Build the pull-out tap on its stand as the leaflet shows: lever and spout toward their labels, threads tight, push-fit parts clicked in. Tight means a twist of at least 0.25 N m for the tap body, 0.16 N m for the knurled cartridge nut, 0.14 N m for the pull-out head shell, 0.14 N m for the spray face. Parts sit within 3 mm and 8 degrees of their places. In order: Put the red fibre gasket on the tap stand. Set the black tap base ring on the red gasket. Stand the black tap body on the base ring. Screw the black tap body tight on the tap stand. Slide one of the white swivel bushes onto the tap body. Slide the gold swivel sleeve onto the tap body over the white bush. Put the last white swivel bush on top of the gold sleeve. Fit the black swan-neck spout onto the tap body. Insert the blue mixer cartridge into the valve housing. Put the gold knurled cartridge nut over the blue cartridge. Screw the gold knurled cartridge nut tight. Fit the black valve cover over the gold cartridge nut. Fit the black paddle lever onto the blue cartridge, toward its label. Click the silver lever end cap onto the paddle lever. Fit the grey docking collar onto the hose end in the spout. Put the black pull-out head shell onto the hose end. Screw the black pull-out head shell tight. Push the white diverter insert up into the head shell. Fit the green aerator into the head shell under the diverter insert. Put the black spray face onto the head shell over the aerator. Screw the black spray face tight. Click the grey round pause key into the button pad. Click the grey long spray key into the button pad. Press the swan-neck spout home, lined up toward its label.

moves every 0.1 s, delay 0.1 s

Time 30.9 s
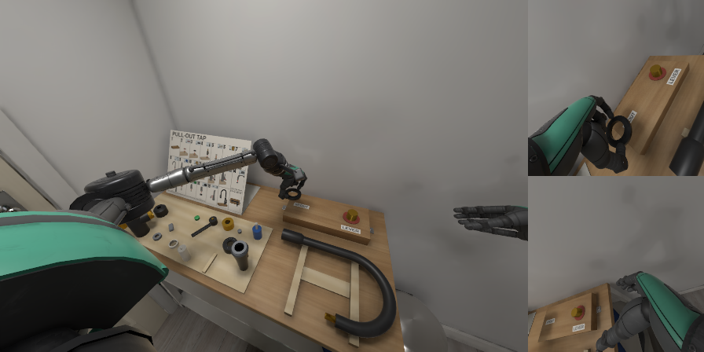C536 R621589324423550539561540568096t515488623i521606624m504606625r487607622l472604602e607573213 L524600367500600500426500433032t515485611i515422611m507455563r490457556l478458551e422556320 E532531

L563505488500483499500
L561507488500484500500
L559509488500485500500
L553512489500486500500
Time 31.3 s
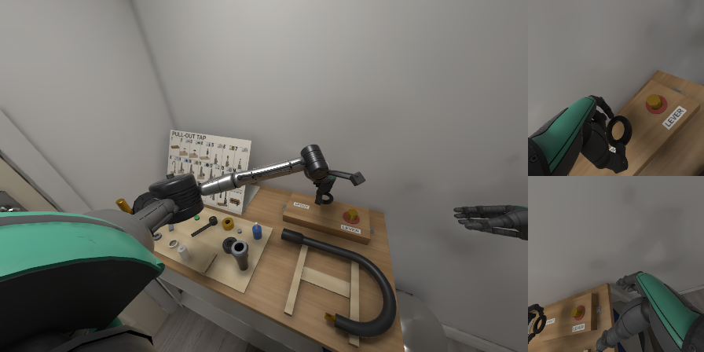C536 R621589324423550539561540568096t515488623i521606624m504606625r487607622l472604602e607573213 L550602362501600500444500417032t515485611i515422611m507455563r490457556l478458551e448562325 E532531

L546514490500487500500
L536516492500489500500
L528518494500492500500e533501490
L517519497500495500500
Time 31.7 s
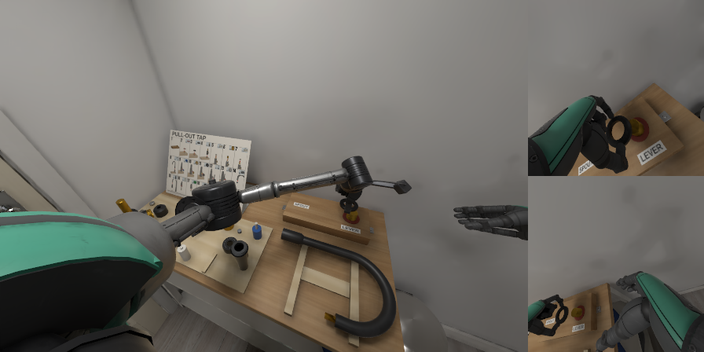C536 R621589324423550539561540568096t515488623i521606624m504606625r487607622l472604602e607573213 L569609358501600500460500409032t515485611i515422611m507455563r490457556l478458551e474565321 E532531

L509517498500497500500
L503511499
hold
hold
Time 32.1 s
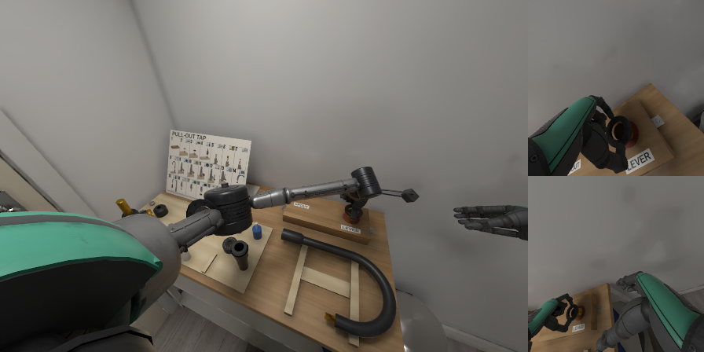C536 R621589324423550539561540568096t515488623i521606624m504606625r487607622l472604602e607573213 L572614358501600500462500408032t515485611i515422611m507455563r490457556l478458551e477566319 E532531

hold
L499501500
L499502501
L500504501
L500504500t502490498i501509498
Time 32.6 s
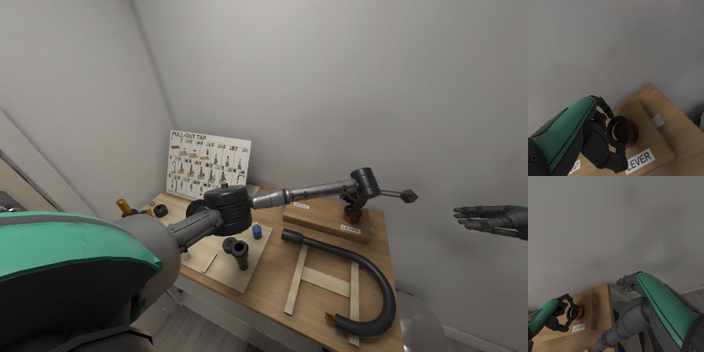C536 R621589324423550539561540568096t515488623i521606624m504606625r487607622l472604602e607573213 L572615358501600499462500407032t515485611i515422611m507455563r490457556l478458551e477566319 E532531

L500504499
L500504499
L500507500
L500509500
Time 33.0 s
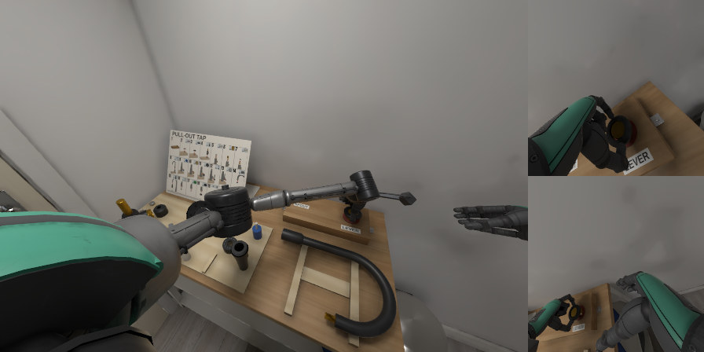C536 R621589324423550539561540568096t515488623i521606624m504606625r487607622l472604602e607573213 L572616358501600499462500408032t516485611i515422611m507455563r490457556l478458551e477567318 E532531

L500509500
L500509500
L499508500
L499506500
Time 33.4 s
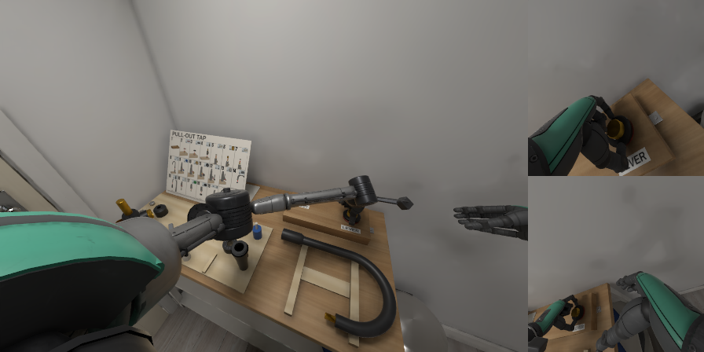C536 R621589324423550539561540568096t515488623i521606624m504606625r487607622l472604602e607573213 L572621358501600499462500408032t516485611i515422611m507455563r490457556l478458551e478569317 E532531

L500503500
hold
hold
L499501500
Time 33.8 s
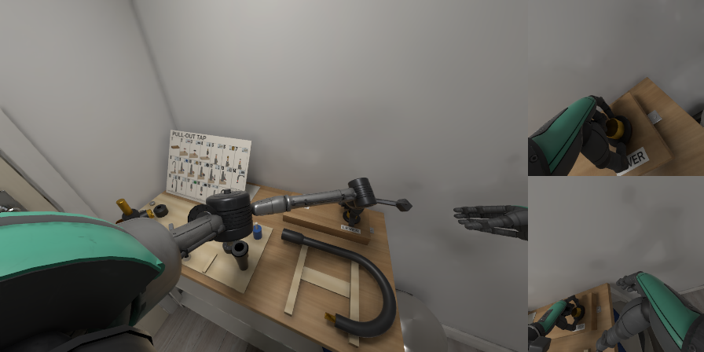C536 R621589324423550539561540568096t515488623i521606624m504606625r487607622l472604602e607573213 L572622358501600500462500408032t516485611i515422611m507455563r490457556l478458551e478569317 E532531

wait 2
Lt500495499i500505499
Lt499500500i500501500
Lt500501502i500499502
Lt500502503i500498503
Lt500502504i500497505
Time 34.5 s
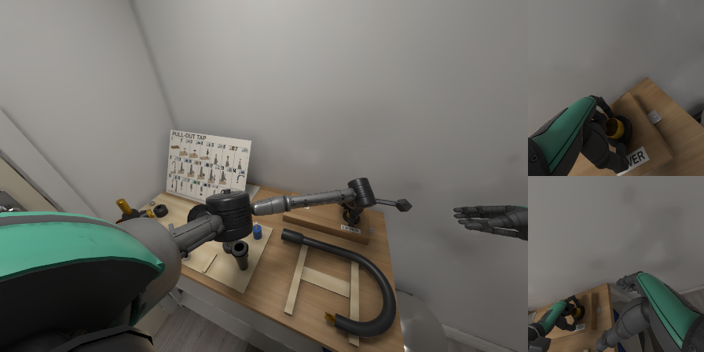C536 R621589324423550539561540568096t515488623i521606624m504606625r487607622l472604602e607573213 L572622358501600500462500408033t516486612i515421612m507455563r490457556l478458551e478569317 E532531

Lt499502505i500497505
Lt498503505i500498505
Lt498502504
Li500499502
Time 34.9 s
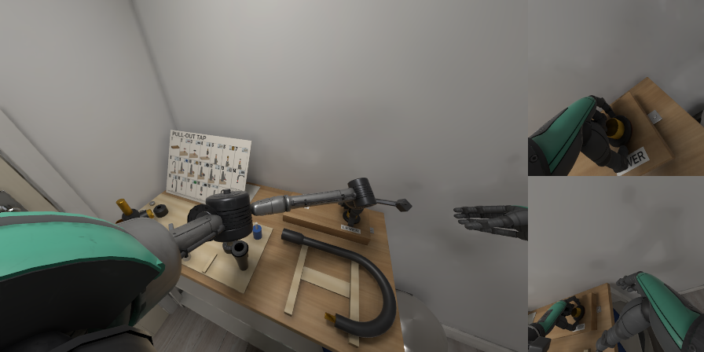C536 R621589324423550539561540568096t515488623i521606624m504606625r487607622l472604602e607573213 L572621358501600500462500408038t515489618i515417619m507455563r490457556l478458551e478569317 E532531

hold
Lt500501500
L499502500t501502500
L499499500
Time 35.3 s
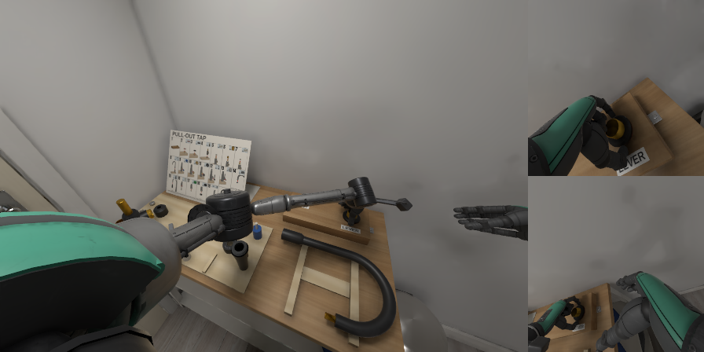C536 R621589324423550539561540568096t515488623i521606624m504606625r487607622l472604602e607573213 L572621358501600500462500408038t514489619i515417620m507455563r490457556l478458551e478569317 E532531

L500493500t501502500
L500486500t502501499i500500499
L500481500t501501499i500499499m500501504r500502503l501502502
L500481500t500501499m500501506r500501503l500501503
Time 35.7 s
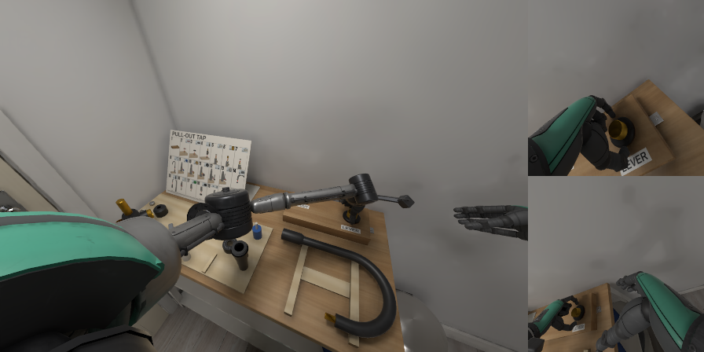C536 R621589324423550539561540568096t515488623i521606624m504606625r487607622l472604602e607573213 L572617358501600499462500407039t516490618i515416619m507456564r490457557l478459552e477568318 E532531

L501482500i500498500m500500506r500502506l501502506
L500486500t499501500m500500506r500501504
Lm500500505r500500503l500500503
Lr500500502l500500502
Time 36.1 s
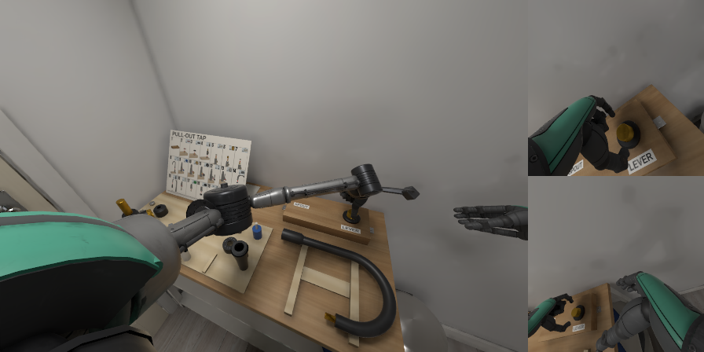C536 R621589324423550539561540568096t515488623i521606624m504606625r487607622l472604602e607573213 L572611358501600500462500408041t515491618i515415619m507456571r490459563l479461557e477566319 E532531

Lr500500502
Lm500500501r500500502
Lt500501501i500499501m500500502
Lt500505503i502494504m499500512
Lt501512506i505487506m498487534
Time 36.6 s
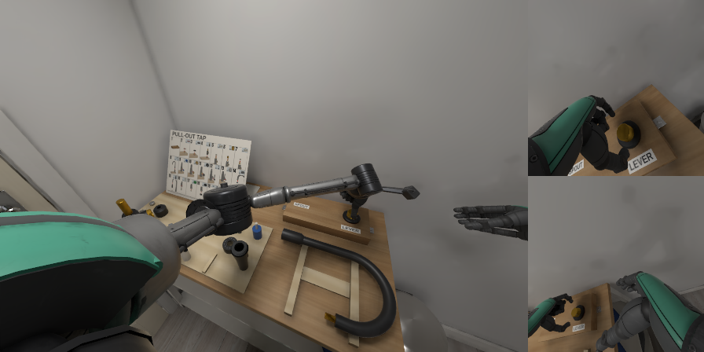C536 R621589324423550539561540568096t515488623i521606624m504606625r487607622l472604602e607573213 L572611358501600500462500408042t515492618i515413620m507456575r490459565l478461559e477566319 E532531

Lt498516504i505487504m499456546r500501501
Lt501514501i506491501m501443535l501500501
Lt501508500i504494500m502460514
Lt501504499i503496499m501477501
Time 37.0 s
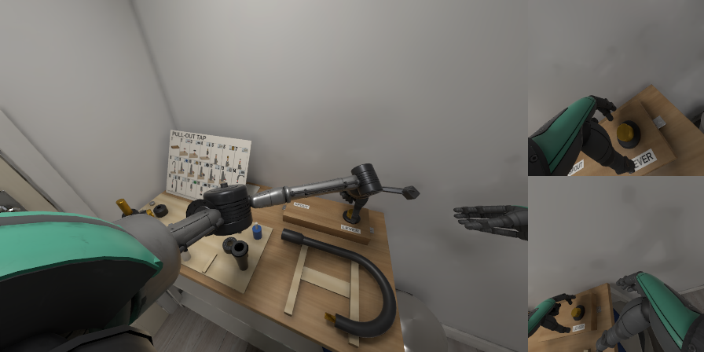C536 R621589324423550539561540568096t515488623i521606624m504606625r487607622l472604602e607573213 L572611358501600499462500408092t515510623i522398625m506408626r490460566l479461559e477566319 E532531

Lt499501500
Li500499500
Li500499500
hold
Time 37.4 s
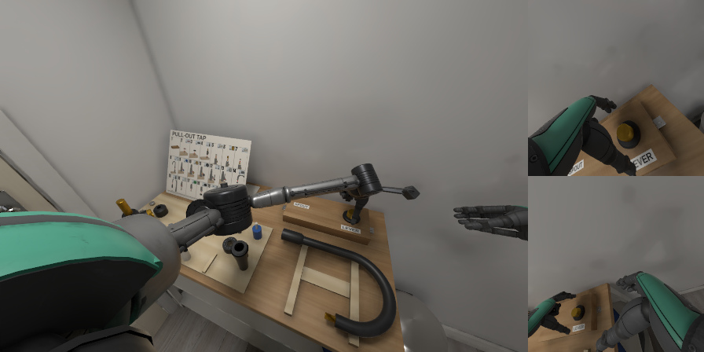C536 R621589324423550539561540568096t515488623i521606624m504606625r487607622l472604602e607573213 L572611358501600499462500408096t515513623i524394624m506394625r490460566l479461560e477566319 E532531

L500499500
Le502511493
Le504520487
L500500499e506522483
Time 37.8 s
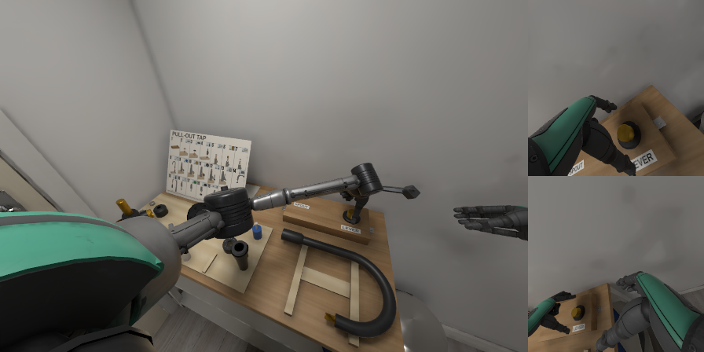C536 R621589324423550539561540568096t515488623i521606624m504606625r487607622l472604602e607573213 L572611358501600499462499408096t515512623i524397625m506394625r490460566l479461560e478570316 E532531

Le507520483
Le508519482
Le507516484
L500500500
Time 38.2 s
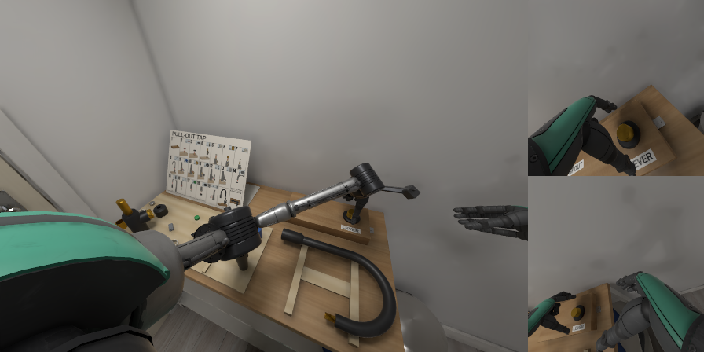C536 R621589324423550539561540568096t515488623i521606624m504606625r487607622l472604602e607573213 L572611358501600499462499408096t515512623i524397625m506394625r490460566l479461560e480576311 E532531

hold
hold
hold
L489495499503498499500t500495501i500505500m500506500
L477492498506496498500t500489501i500510500m500512500
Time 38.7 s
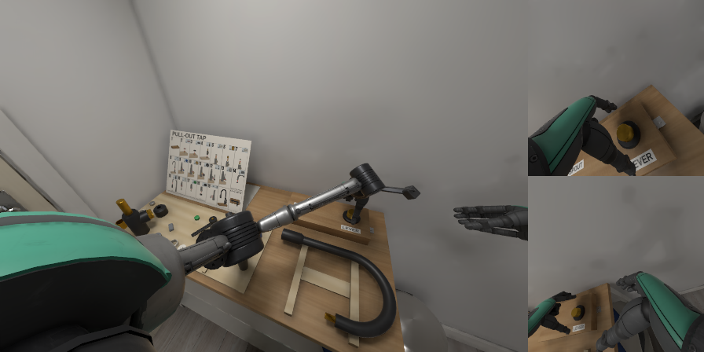C536 R621589324423550539561540568096t515488623i521606624m504606625r487607622l472604602e607573213 L572611358501600500462500407096t515512623i524397625m506394625r490460566l479461560e480579309 E532531

L466492497509494497500t500488501i500509499m500513500
L458493496511493497500t500487500i500506498m500513500
L450494496513491496500t500488500i500507499m500512500
L444495497514490495500t500487500i500511500m500512500
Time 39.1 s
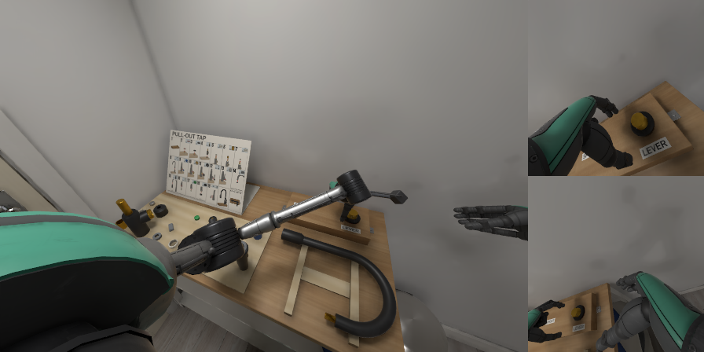C536 R621589324423550539561540568096t515488623i521606624m504606625r487607622l472604602e607573213 L559608357504599512470512406075t515498624i523409625m506409625r490460566l479461560e468584309 E532531

L438496498514488495500t500488500i500513500m500511500
L435496499514488494500t500495500i500503500m500502500e439504490
L434497501513487493500t502479497i500510499m500509498r500500498l500500498e438498489
L434497503511487493500t500499500i500504500m500503500r501500500l500500499
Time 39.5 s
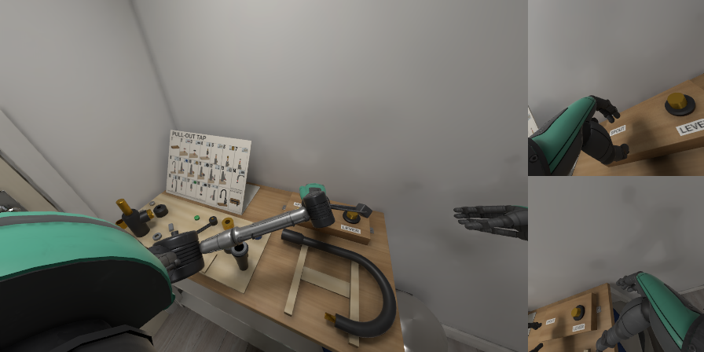C536 R621589324423550539561540568096t515488623i521606624m504606625r487607622l472604602e607573213 L531606357509593535489536407048t515484624i523420625m506421625r490460566l479461560e437589304 E532531

L434498504510486493500t501492499i500506500m500506500r500500499
L434497505509485493500t499507501i500499501m500498501r500500501l500500501
L434497506507485492500e449476487
L434496507505485492500e452469489
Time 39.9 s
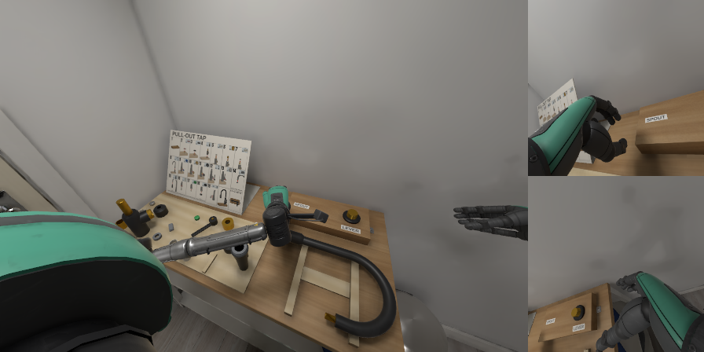C536 R621589324423550539561540568096t515488623i521606624m504606625r487607622l472604602e607573213 L507605359511587548509548413035t516476624i523426625m506427625r490460565l479461559e420585299 E532531

L434496507503484492500e456464490
L434496507501482492500e461459492
L434495507500482493500e465451496
L437494506499482494500e471441502
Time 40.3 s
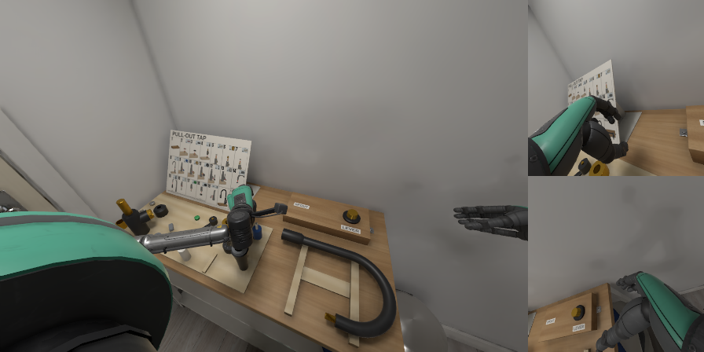C536 R621589324423550539561540568096t515488623i521606624m504606625r487607622l472604602e607573213 L480603362510583555534549420042t515482624i523425626m506424625r490460566l479461559e401570295 E532531

L450495504498485495500e481443506
L465494503498489496500e490463501
L473496502497491497500e490497484
L473496502497491498500e489516473
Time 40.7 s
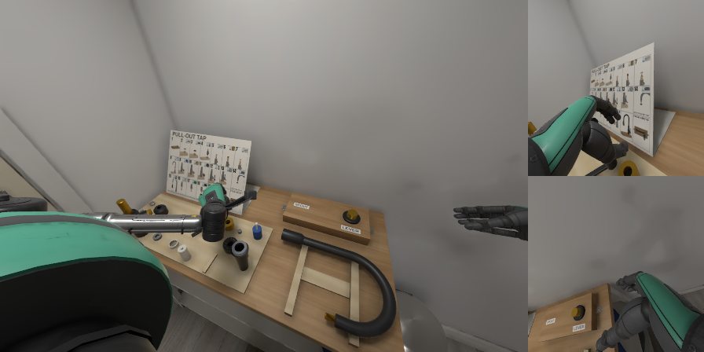C536 R621590324423550539561540568096t515488623i521606624m504606625r487607622l472604602e607573213 L458600364505583555554544428042t515482624i523425626m506424625r490460566l479461560e390550293 E532531

L469495502498490498500e490519469
L456492502496487497500e490520461
L443489502494482495500e492521456
L436487500491480494500e496519460
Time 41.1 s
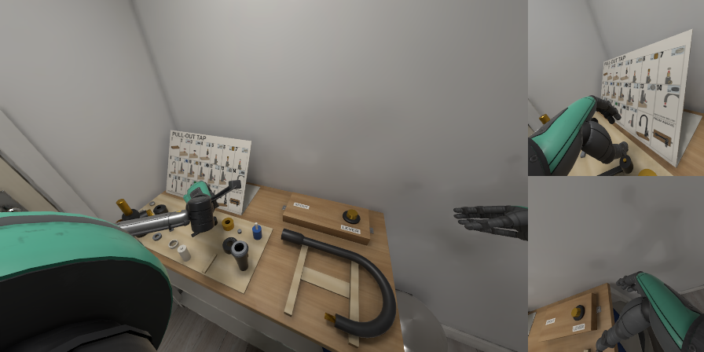C536 R621589324423550539561540568096t515488623i521606624m504606625r487607622l472604602e607573213 L446599364501586552565538434042t515482624i523425626m506424625r490460566l479461560e387556281 E532531

L436484499490479495500e499515471
L436483498488479495500e501512481
L437481497488479495500e502508491
L438481495486480495500e500501499
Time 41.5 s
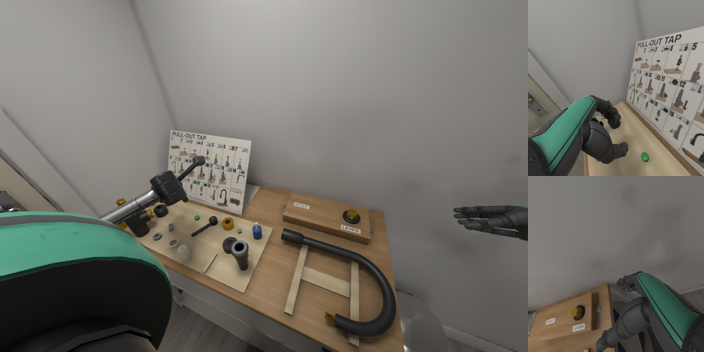C536 R621589324423550539561540568096t515488623i521606624m504606625r487607622l472604602e607573213 L416592363496593536586521454042t515482624i523425626m506424625r490460566l479461560e387564267 E532531

L440481493486480495500e498494506
L446480493486482495500e498492510
L452483493487484495500e499492512
L459488494488486496500
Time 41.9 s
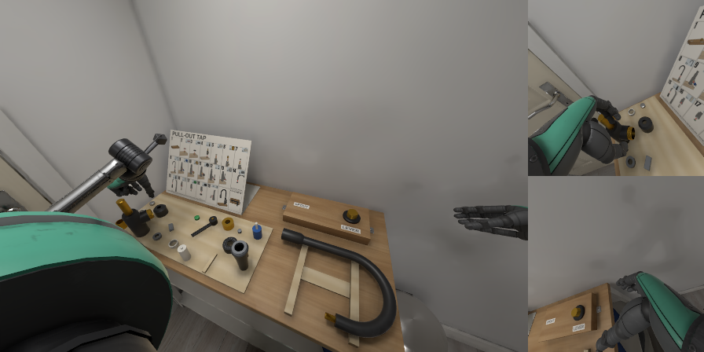C536 R621589324423550539561540568096t515488623i521606624m504606625r487607622l472604602e607573213 L392584359497599515597506476042t515482624i523425626m506424625r490460566l479461560e386562269 E532531

L465494494490489497500
L475502495493492498500
L485508497495495499500
L493508499
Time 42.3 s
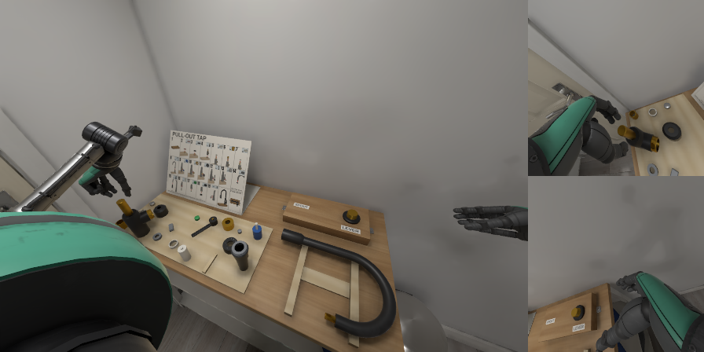C536 R621590324423550539561540568096t515488623i521606624m504606625r487607622l472604602e607573213 L379584356501600502599499490042t515482624i523425626m506424625r490460566l479461560e386560272 E532531

hold
hold
hold
L500505499
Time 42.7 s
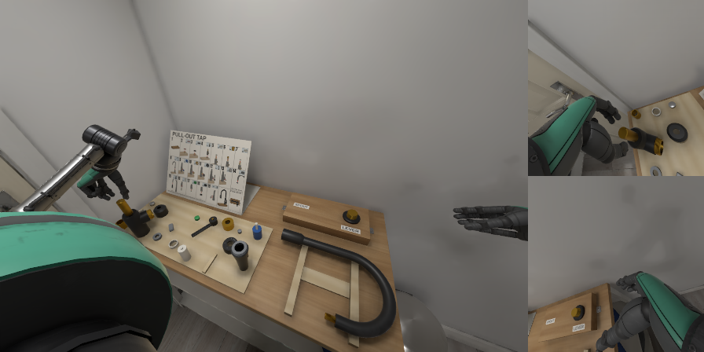C536 R621590324423550539561540568096t515488623i521606624m504606625r487607622l472604602e607573213 L378585356501600501600499490042t515482624i523425626m506424625r490460566l479461560e386560272 E532531

L500511499500499500500
L500515499
L499516500
L499516500
